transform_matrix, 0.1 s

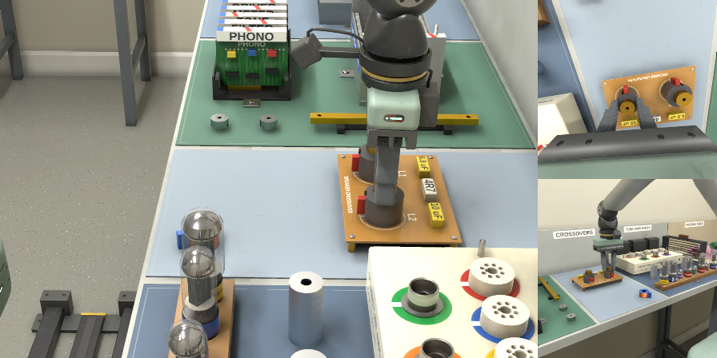R 564 151 61, 0 0 -100, 8 100 0, 31. Camera 457 -603 531, -2 85 -53, 100 2 0
matrix: -0.997 0.075 0.003 0.564 0.075 0.997 0.002 0.151 -0.003 0.003 -1.000 0.061; gripper: 0.031

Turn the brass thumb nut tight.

matrix: -0.926 -0.378 0.001 0.563 -0.378 0.926 0.003 0.151 -0.003 0.003 -1.000 0.061
